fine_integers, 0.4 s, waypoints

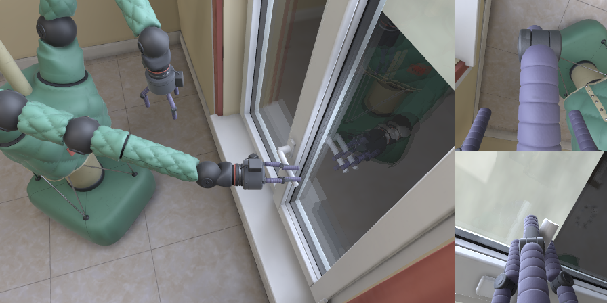R 923 110 823, 88 47 1, 41 -76 -50, 26. L 474 143 833, 0 0 -100, 0 -100 0, 102. Camera 967 -392 1644, -25 49 -83, 88 47 1
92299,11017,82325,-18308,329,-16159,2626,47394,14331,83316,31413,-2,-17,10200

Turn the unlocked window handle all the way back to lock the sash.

92254,11789,79422,-18355,2956,-13648,14,47273,14216,83429,31419,2,-12,10200
